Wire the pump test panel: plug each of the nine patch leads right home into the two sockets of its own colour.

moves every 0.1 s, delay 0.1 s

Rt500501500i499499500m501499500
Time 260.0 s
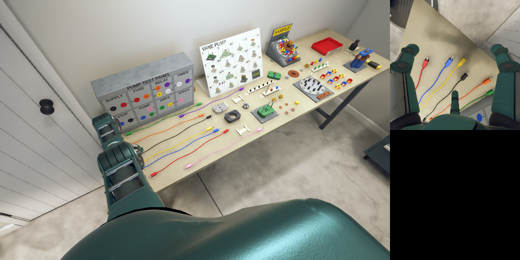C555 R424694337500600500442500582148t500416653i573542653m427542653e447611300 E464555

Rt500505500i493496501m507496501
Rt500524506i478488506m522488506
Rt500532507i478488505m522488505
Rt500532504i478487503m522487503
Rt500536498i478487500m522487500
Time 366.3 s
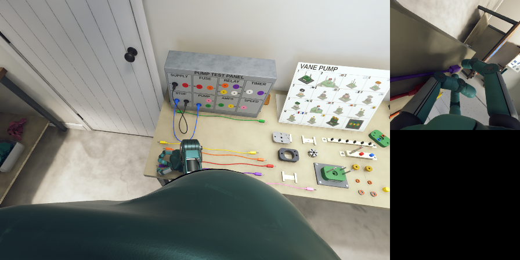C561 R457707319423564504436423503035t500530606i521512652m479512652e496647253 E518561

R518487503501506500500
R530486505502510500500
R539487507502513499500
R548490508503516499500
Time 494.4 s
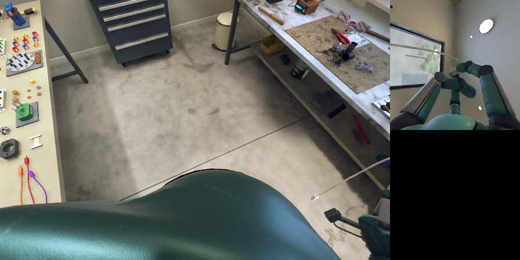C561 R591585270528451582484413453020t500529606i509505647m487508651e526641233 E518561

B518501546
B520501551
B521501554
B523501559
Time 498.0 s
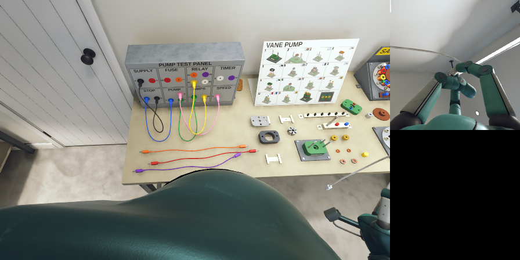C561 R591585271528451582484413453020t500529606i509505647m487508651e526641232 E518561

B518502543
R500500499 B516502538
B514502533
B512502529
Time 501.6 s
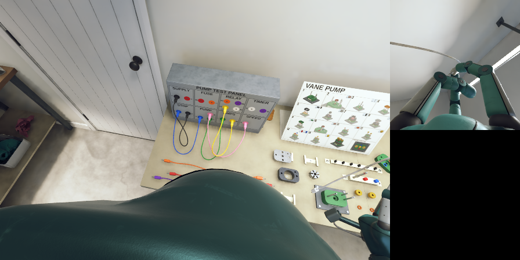C561 R591585270528451582484413453020t500529606i509505647m487508651e526641232 E518561

hold
hold
hold
hold
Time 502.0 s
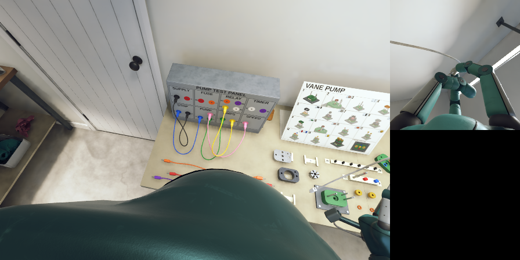C561 R591585270528451582484413453020t500529606i509505647m487508651e526641232 E518561

hold
hold
hold
hold
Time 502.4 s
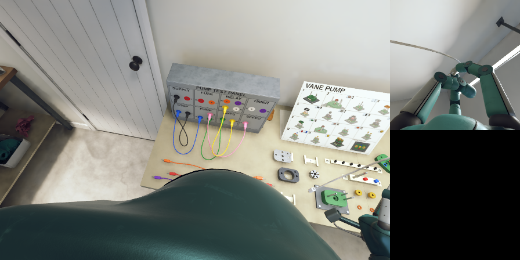C561 R591585270528451582484413453020t500529606i509505647m487508651e526641232 E518561

hold
hold
hold
hold
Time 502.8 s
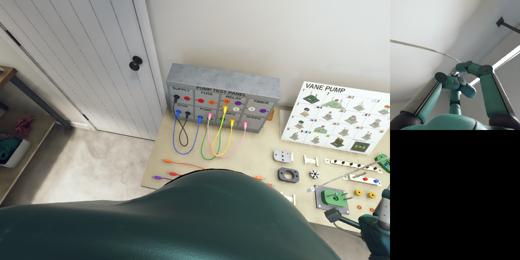C561 R591585270528451582484413453020t500529606i509505647m487508651e526641232 E518561

hold
hold
hold
hold
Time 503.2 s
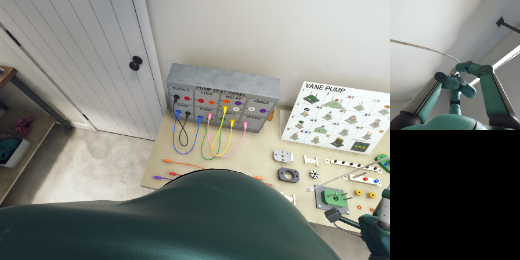C561 R591585270528451582484413453020t500529606i509505647m487508651e526641232 E518561

hold
hold
hold
hold
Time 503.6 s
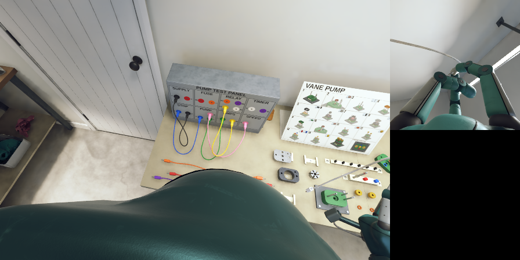C561 R591585270528451582484413453020t500529606i509505647m487508651e526641232 E518561

hold
hold
R499501503501502500500
R497502507502505499500
R495503513503508499500
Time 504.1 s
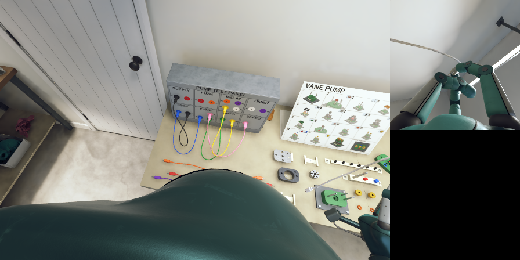C561 R591585271529450582484413453020t500529606i509505647m487508651e526642233 E518561

R493504518504512498500
R491506522506515497500
R490507525506517497500
R490507527506518496500
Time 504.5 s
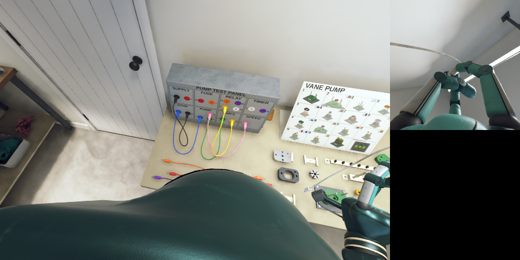C561 R589586277539445573474417451020t500529606i509505647m487508651e513645240 E518561

R491507526506519496500
R492508526506519496500
R492508525505519496500
R492506521504516495500
